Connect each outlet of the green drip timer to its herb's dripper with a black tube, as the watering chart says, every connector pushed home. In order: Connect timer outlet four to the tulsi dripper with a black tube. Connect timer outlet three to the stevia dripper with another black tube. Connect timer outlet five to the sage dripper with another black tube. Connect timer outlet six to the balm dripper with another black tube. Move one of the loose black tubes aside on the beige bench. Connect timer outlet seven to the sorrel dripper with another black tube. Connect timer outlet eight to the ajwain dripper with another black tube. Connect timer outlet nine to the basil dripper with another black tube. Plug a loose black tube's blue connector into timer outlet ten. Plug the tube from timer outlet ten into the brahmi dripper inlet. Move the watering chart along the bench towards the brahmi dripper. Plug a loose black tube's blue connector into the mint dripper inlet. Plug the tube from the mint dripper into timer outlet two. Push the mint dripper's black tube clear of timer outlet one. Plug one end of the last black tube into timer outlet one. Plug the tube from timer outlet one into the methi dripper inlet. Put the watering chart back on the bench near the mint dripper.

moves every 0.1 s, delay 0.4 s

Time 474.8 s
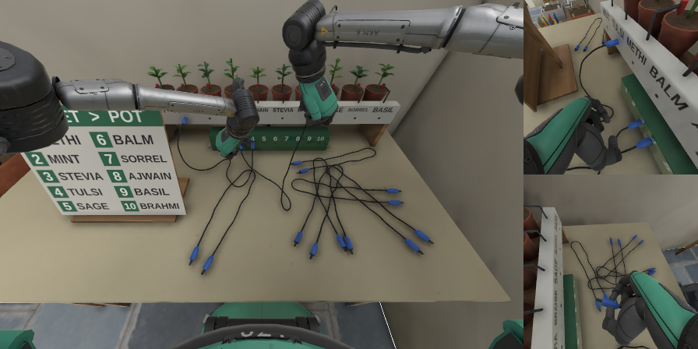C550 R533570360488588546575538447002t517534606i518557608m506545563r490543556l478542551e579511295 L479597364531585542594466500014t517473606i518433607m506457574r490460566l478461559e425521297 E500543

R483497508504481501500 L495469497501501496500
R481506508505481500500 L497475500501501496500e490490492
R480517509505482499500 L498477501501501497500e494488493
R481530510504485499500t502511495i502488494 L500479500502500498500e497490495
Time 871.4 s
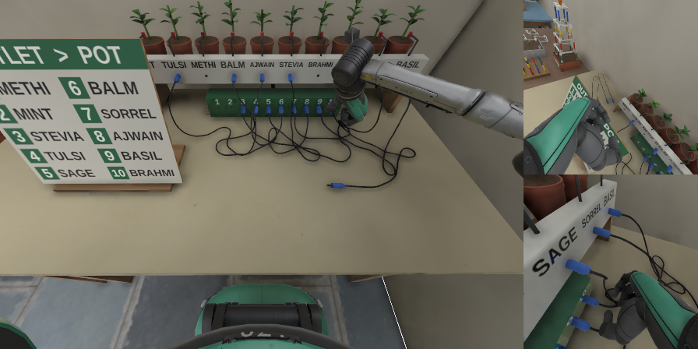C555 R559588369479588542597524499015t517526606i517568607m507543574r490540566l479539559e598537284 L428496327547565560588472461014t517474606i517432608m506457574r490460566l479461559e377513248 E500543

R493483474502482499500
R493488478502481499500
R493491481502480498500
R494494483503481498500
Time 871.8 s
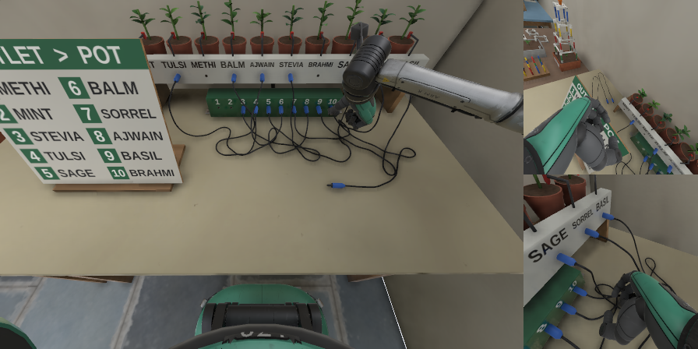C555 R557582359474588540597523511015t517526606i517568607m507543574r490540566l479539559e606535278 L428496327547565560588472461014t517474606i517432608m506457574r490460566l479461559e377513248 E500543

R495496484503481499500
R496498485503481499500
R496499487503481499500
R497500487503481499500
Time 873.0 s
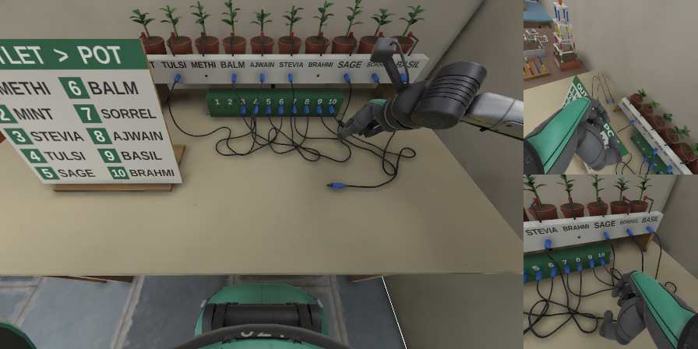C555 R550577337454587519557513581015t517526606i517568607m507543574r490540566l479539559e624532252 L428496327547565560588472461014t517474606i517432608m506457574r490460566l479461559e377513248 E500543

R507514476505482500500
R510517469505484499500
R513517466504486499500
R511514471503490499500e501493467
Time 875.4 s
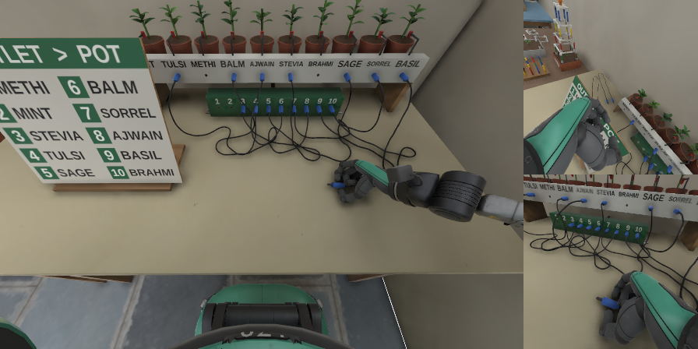C555 R550602312450586501503500600015t518527606i517568607m507543574r490540566l479539559e628530229 L428496327547565560588472461014t517474606i517432608m506457574r490460566l479461559e377513248 E500543

Rt500511497i501490496m500500497r500500497l501500497
Rt500509497m500500497r500500497l501501498
Rt500507498i501494499m500500497l501501498
Rt500508497i501492498m500500497r500500497l500500498
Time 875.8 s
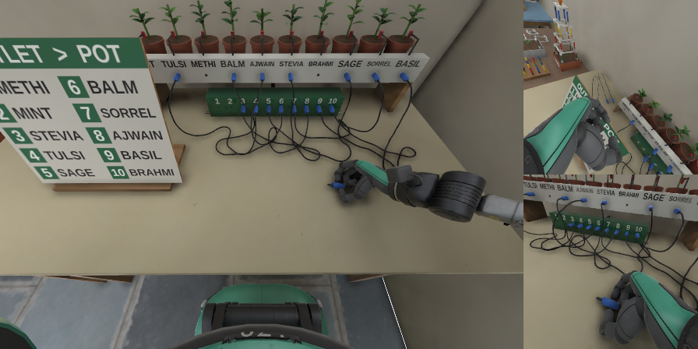C555 R550603312450587501503500600011t518529605i518564606m507543572r490540564l479539558e628530229 L428496327547565560588472461014t517474606i517432608m506457574r490460566l479461559e377513248 E500543

Rt501508497i502491497m500500497l500500498
R500500500t501509496i502490496m500500497r500501497l500500498
Rm500500497l500501498
Rt500510496i501489495r500501498
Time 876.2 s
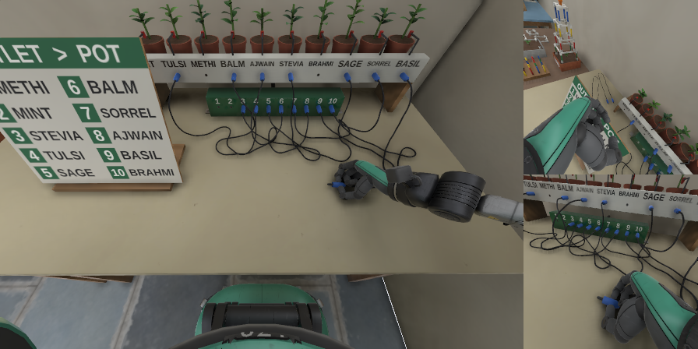C555 R550603312450587501503500600001t518536604i518560605m507543569r490540561l479540555e628530229 L428496327547565560588472461014t517474606i517432608m506457574r490460566l479461559e377513248 E500543

R500500500
R500498500m500501499r499501499l500501499
R500496500
R500490500t501508496i502491496m500501499r500501499l500501499
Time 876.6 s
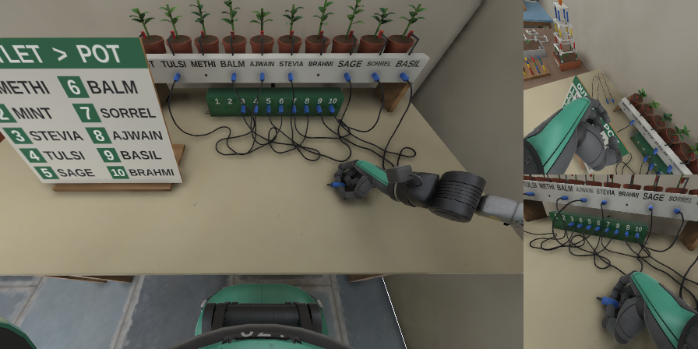C555 R550603312450587502503500600000t518536604i519560607m507544565r490541558l479540552e628530229 L428496327547565560588472461014t517474606i517432608m506457574r490460566l479461559e377513248 E500543

R500484502t501504498i501495498m500501499r500501499
R498482509500501500500t501503498i501496498
R495481518499503500500
R493477526499507500500
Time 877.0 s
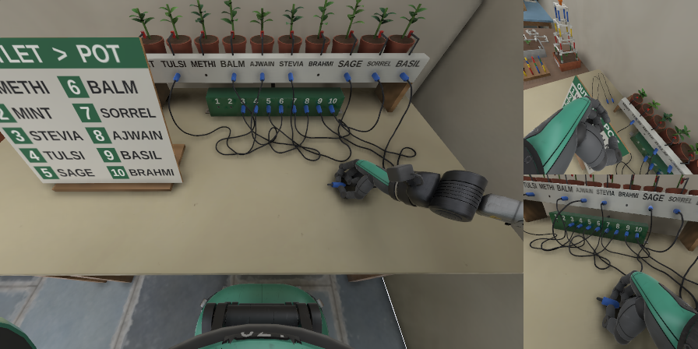C555 R550602312450587501503500600001t517536605i518559607m507544563r490542557l478541551e628530229 L428496327547565560588472461014t517474606i517432608m506457574r490460566l479461559e377513248 E500543

R492472531499511500500t500505499i500495498
R491470532498515499500
R492470530498517499500
R493473526498518500500t501506497i501494497
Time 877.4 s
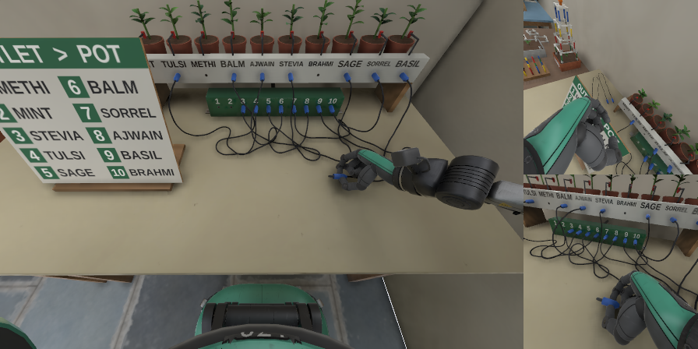C555 R549595316450587502505501600002t518535605i519559607m507545562r490543556l478542551e628530231 L428496327547565560588472461014t517474606i517432608m506457574r490460566l479461559e377513248 E500543

R493477523498519500500t501507497i501493497
R494480521498519500500t501508496i501492496e489496533
R495481519499518499500t501509495i502491495e487495532
R496483518499518499500t501510495i502490495
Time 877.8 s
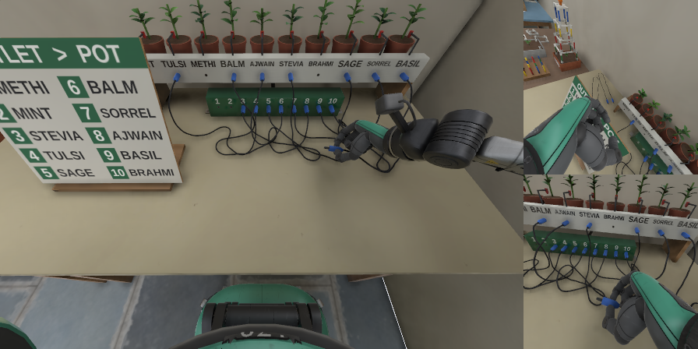C555 R545583329452587510525503597002t517536606i518559608m507545562r490543556l478542551e626532243 L428496327547565560588472461014t517474606i517432608m506457574r490460566l479461559e377513248 E500543

R495485516498518500500t501511494i502489494
R496487516498519500500t502509495i502490495
R496487517498519500500t502511494i502489494
R496489517498519500500
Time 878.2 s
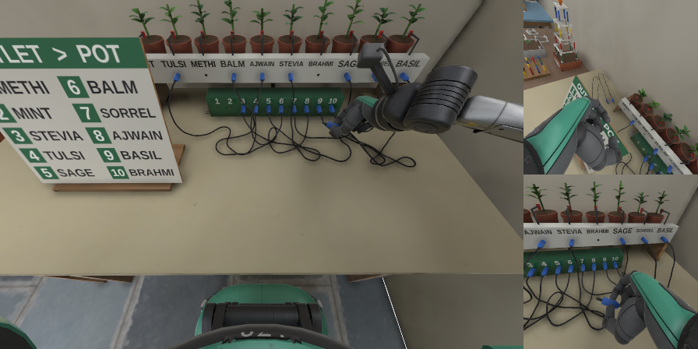C555 R543574339456587521550505586002t518536605i518559608m507545562r490543556l478542551e622531256 L428496327547565560588472461014t517474606i517432608m506457574r490460566l479461559e377513248 E500543

R497490516498518500500t501509495i502491495
R497492516499518500500t500506497i501494497r500501499
R497494517499519501500t501504498i501495498
R497496518499519501500
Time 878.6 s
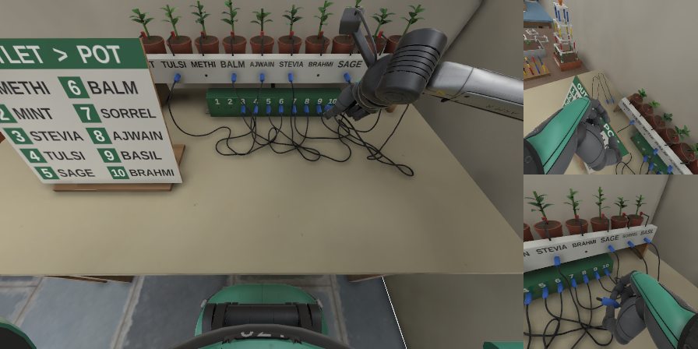C555 R542568346463588531572507569002t518536605i518559608m507545562r490543556l478542551e614530269 L428496327547565560588472461014t517474606i517432608m506457574r490460566l479461559e377513248 E500543

R498497519498519501500
R499500521498518501500
R499503522499518501500
R500508525499518500500
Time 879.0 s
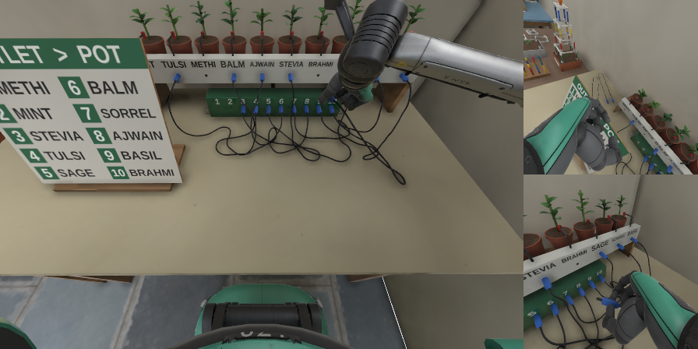C555 R541565353471588538588508547002t518536605i518559608m507545562r490543556l478542550e605529280 L428496327547565560588472461014t517474606i517432608m506457574r490460566l479461559e377513248 E500543

R500512526499517500500t500505498
R501512523500513501500i501494497
R501510516500509501500t500507497i501493496
R501505508t501508496i502492495
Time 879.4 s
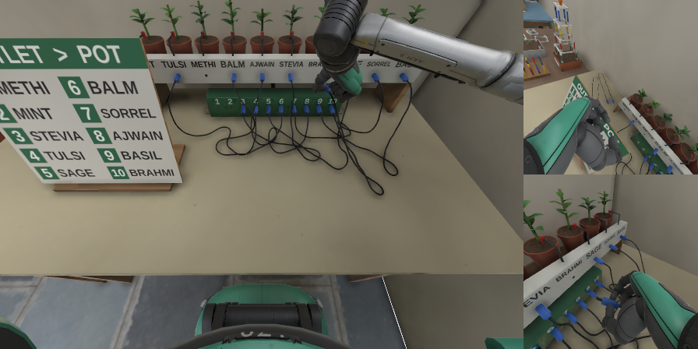C555 R540565362481589542597511522002t518535605i518559608m507545562r490543555l478542550e594529288 L428496327547565560588472461014t517474606i517432608m506457574r490460566l479461559e377513248 E500543

Rt501507497i501493496
R500500500t501505498i501495498
hold
hold
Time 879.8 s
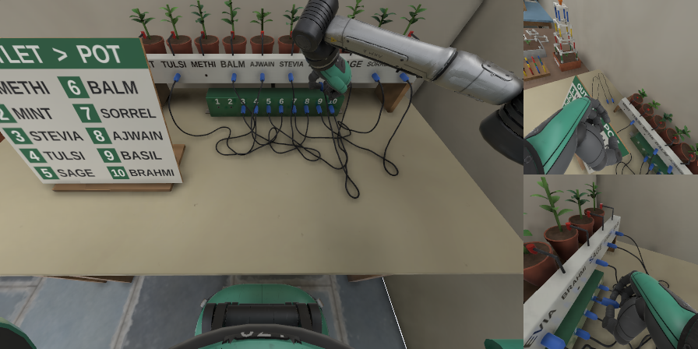C555 R541569371489589544599512502002t518536605i518559608m507545562r490543555l478542550e584530293 L428496327547565560588472461014t517474606i517432608m506457574r490460566l479461559e377513248 E500543

hold
R501499505501501500500
R502499510502501500500
R502499512502501500500
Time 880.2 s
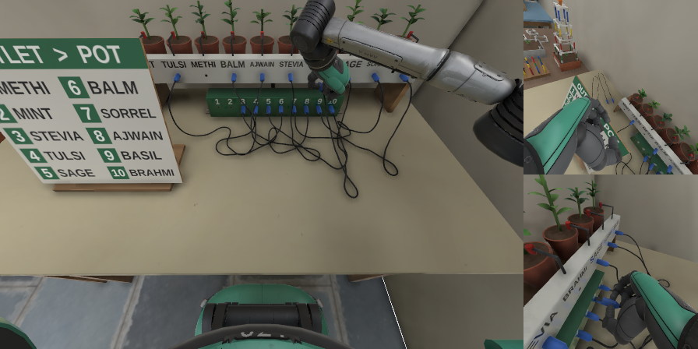C555 R541570372489589545599512501002t518535606i518559608m507545562r490543555l478542550e583530294 L428496327547565560588472461014t517474606i517432608m506457574r490460566l479461559e377513248 E500543

R501499512502501500500
R501499512502502500500
R501499512502502500500
R501499509
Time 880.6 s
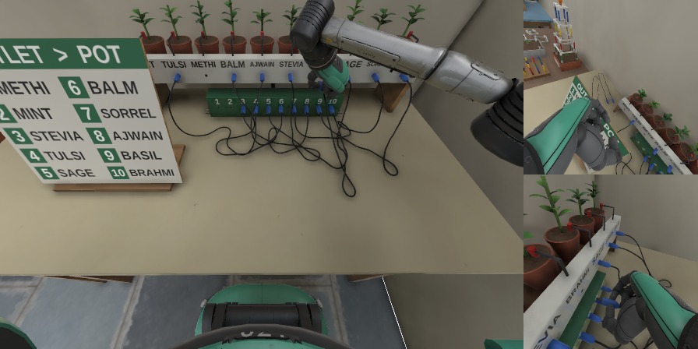C555 R541570374490588546599511500002t518535606i518559608m507545562r490543555l478542550e582530294 L428496327547565560588472461014t517474606i517432608m506457574r490460566l479461559e377513248 E500543

R500499507
R500499505
R500499505
R499499505
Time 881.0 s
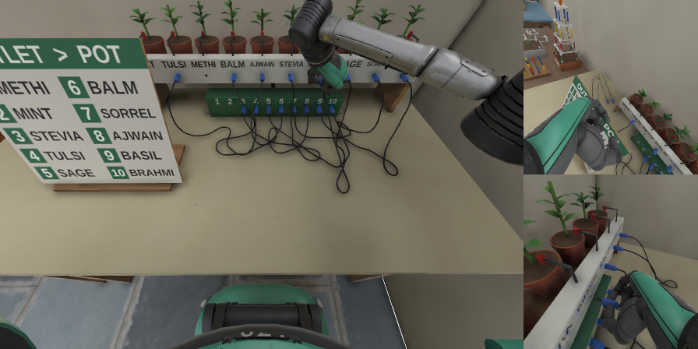C555 R542570380491587548599511498002t518535606i518559608m507545562r490543555l478542550e578530295 L428496327547565560588472461014t517474606i517432608m506457574r490460566l479461559e377513248 E500543

R499499504
R499499503i501494497
Rt501507497i501493496
Rt501508497i501492496
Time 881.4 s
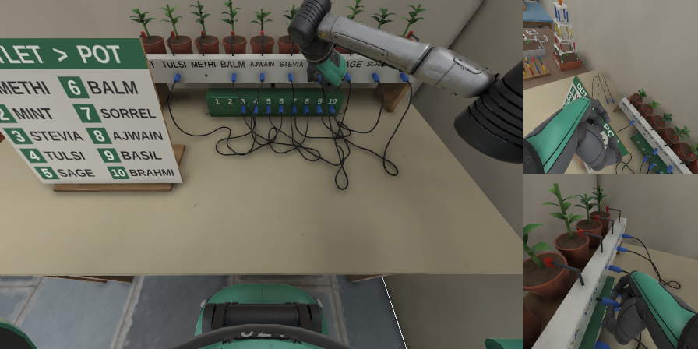C555 R542570382491587548599511498002t518535606i518559608m507545562r490543555l478542550e577530296 L428496327547565560588472461014t517474606i517432608m506457574r490460566l479461559e377513248 E500543

Rt502509496i502491495
Rt502512494i502488493m500500501r500500501l500500501
R499500504t503519489i504482488
R499501506t504521487i505480486
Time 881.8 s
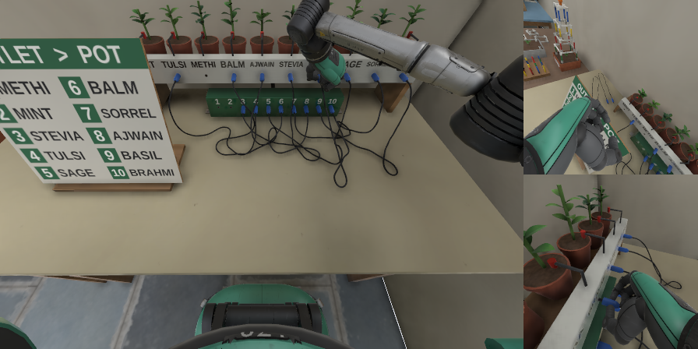C555 R542569383491587548599511498002t517536605i518559608m507545562r490543555l478542550e575530296 L428496327547565560588472461014t517474606i517432608m506457574r490460566l479461559e377513248 E500543

R499501507
R498501507t504521487
R498501508m500500499r500500499
R498501510i505479486
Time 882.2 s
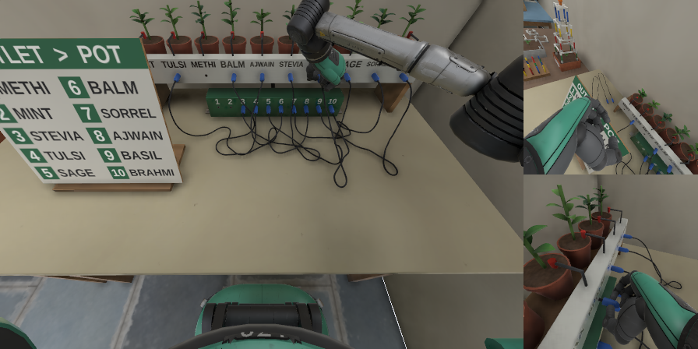C555 R542569384491587548599511498002t517536605i518559608m507545563r490543556l478542551e575530296 L428496327547565560588472461014t517474606i517432608m506457574r490460566l479461559e377513248 E500543

R498501511
R497501509
R498501509501499500500
hold
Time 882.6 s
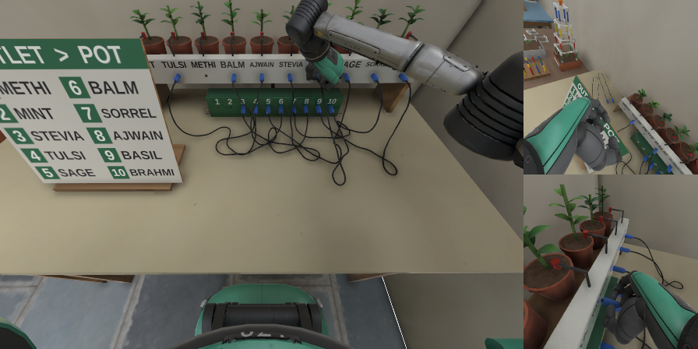C555 R541570385491587548599511498001t516537605i518560608m507545563r490543556l478542551e573530297 L428496327547565560588472461014t517474606i517432608m506457574r490460566l479461559e376513249 E500543

hold
hold
hold
R499501504
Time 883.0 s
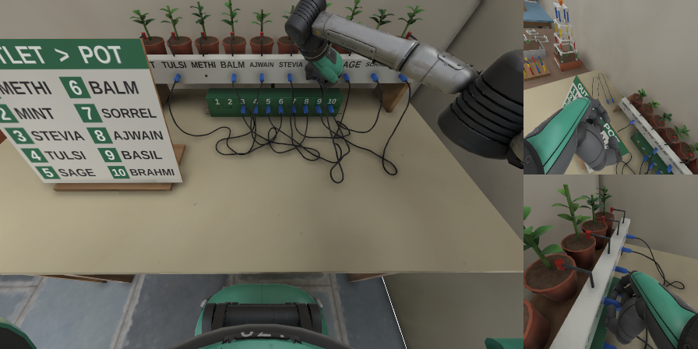C555 R541570387491587549599511498000t515537605i518560608m507545562r490543556l478542551e571530298 L428496327547565560588472461014t517474606i517432608m506457574r490460566l479461559e376513249 E500543

R499500501
R500500498
R500499496
R500499496
Rt503519488i504481487l500500499
